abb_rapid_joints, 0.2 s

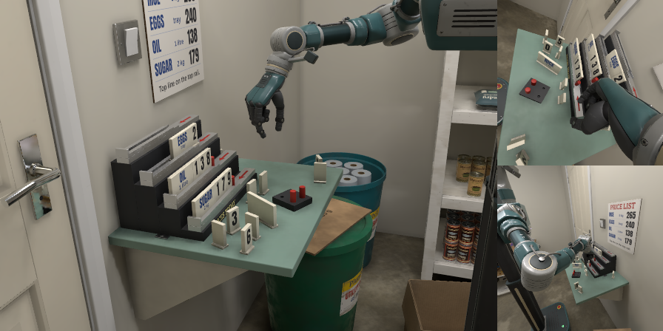R joints 26 59 -44 113 67 -60 -13, 437 -179 955, -10 -9 -99, 59 80 -14, 20, tips 15 22 124, 15 71 126, 6 44 74, -10 40 66, -22 39 59. Torso joints 844. Base. Camera 128 951 1331, 29 -88 -37, -95 -30 -4
MoveAbsJ [26.1,59.0,-44.5,112.9,66.9,-60.2,-13.4], vmax, fine, tool0;
g_MoveTo 20.3;
Set_thumb [14.9,22.1,124.3];
Set_index [15.4,71.0,125.6];
Set_middle [6.4,43.7,74.1];
Set_ring [-9.9,40.3,66.0];
Set_little [-21.5,39.2,59.5];
Set_torso [844.0];
Set_base [0.0,0.0,0.0];

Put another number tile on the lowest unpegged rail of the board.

MoveAbsJ [20.6,66.0,-47.5,118.3,67.0,-55.5,-30.3], vmax, fine, tool0;
g_MoveTo 19.7;
Set_thumb [15.2,22.0,124.3];
Set_index [15.4,70.7,125.6];
Set_middle [6.4,43.0,74.0];
Set_little [-21.3,39.2,59.6];
Set_base [0.0,0.1,0.0];
